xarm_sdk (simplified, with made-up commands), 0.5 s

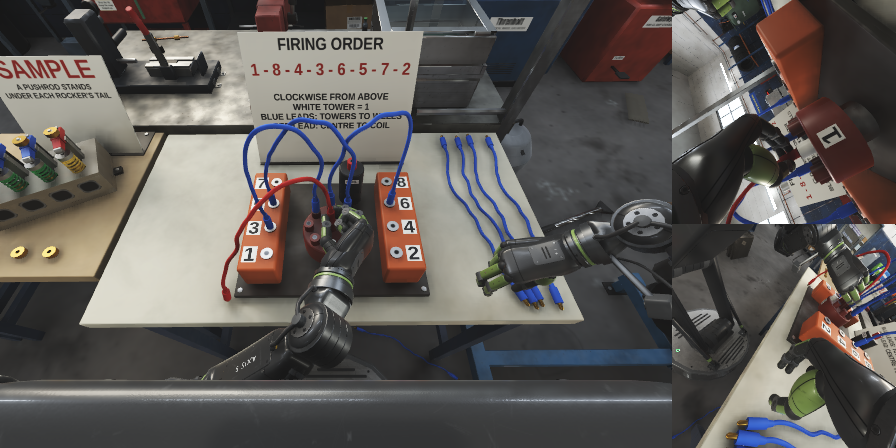R 279 -321 911, 1 -1 -100, 0 100 -1, 40, tips 15 19 124, 24 74 125, 6 74 125, -10 40 66, -21 39 59. L 380 4 1002, 89 42 -18, -42 91 1, 8, tips 16 -35 124, 23 -58 126, 6 -57 126, -10 -43 56, -22 -41 51. Base. Head 0 57. Camera 91 -3 1429, 54 0 -84, 0 -100 0
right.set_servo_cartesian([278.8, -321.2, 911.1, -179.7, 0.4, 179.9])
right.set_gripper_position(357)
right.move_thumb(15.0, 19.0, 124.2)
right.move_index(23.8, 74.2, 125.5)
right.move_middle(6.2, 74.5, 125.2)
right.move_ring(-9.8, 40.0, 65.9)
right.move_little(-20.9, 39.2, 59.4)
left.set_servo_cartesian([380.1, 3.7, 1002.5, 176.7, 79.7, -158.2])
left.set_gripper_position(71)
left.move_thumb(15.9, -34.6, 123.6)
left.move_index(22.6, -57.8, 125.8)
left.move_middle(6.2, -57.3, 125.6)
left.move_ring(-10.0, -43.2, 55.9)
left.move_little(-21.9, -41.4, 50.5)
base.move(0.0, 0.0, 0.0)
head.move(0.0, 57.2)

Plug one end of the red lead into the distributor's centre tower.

right.set_servo_cartesian([278.4, -321.2, 910.9, -179.7, 0.4, 179.9])
right.move_thumb(15.0, 19.3, 124.0)
right.move_index(23.9, 74.9, 125.1)
right.move_middle(6.2, 74.4, 125.2)
right.move_ring(-9.9, 39.9, 65.9)
right.move_little(-20.6, 39.2, 59.4)
left.set_servo_cartesian([376.2, 2.0, 1004.5, 176.4, 79.7, -158.5])
left.set_gripper_position(289)
left.move_thumb(15.3, -17.2, 124.1)
left.move_index(24.3, -75.9, 125.1)
left.move_middle(5.2, -75.4, 125.1)
left.move_ring(-10.0, -41.2, 58.9)
left.move_little(-21.9, -40.4, 53.6)
base.move(0.1, -0.2, 0.0)
